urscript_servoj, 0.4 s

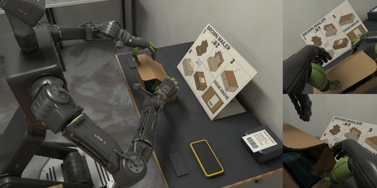R joints 48 52 -67 110 24 -19 67, 527 -81 105, 29 60 -75, 82 25 52, 51, tips 17 15 125, 21 80 125, 4 80 125, -13 81 122, -28 83 109. L joints 61 28 -55 124 31 -92 60, 485 33 201, 24 -16 -96, -94 20 -27, 60, tips 15 -9 124, 21 -84 125, 4 -84 125, -13 -85 122, -28 -87 109. Torso joints 388. Base. Camera 98 -791 897, 28 64 -71, 92 -40 0
servoj([0.8444, 0.9081, -1.1640, 1.9218, 0.4199, -0.3300, 1.1652]) # right
rq_move(121) # right
set_thumb([0.017, 0.015, 0.125]) # right
set_index([0.021, 0.080, 0.125]) # right
set_middle([0.004, 0.080, 0.125]) # right
set_ring([-0.013, 0.081, 0.122]) # right
set_little([-0.028, 0.083, 0.109]) # right
servoj([1.0698, 0.4889, -0.9573, 2.1583, 0.5438, -1.5980, 1.0480]) # left
rq_move(96) # left
set_thumb([0.015, -0.009, 0.124]) # left
set_index([0.021, -0.084, 0.125]) # left
set_middle([0.004, -0.084, 0.125]) # left
set_ring([-0.013, -0.085, 0.122]) # left
set_little([-0.028, -0.087, 0.109]) # left
set_torso([0.388])
set_base([0.000, 0.000, 0.0000])

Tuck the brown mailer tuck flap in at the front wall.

servoj([0.8387, 0.9099, -1.1695, 1.9146, 0.4147, -0.3258, 1.1585]) # right
rq_move(111) # right
set_thumb([0.007, 0.006, 0.124]) # right
set_index([0.020, 0.072, 0.124]) # right
set_middle([0.004, 0.080, 0.124]) # right
servoj([1.0715, 0.4864, -0.9574, 2.1554, 0.5451, -1.6000, 1.0465]) # left
rq_move(95) # left
set_thumb([0.015, -0.009, 0.125]) # left
set_middle([0.004, -0.085, 0.125]) # left
set_base([0.000, 0.000, -0.0006])
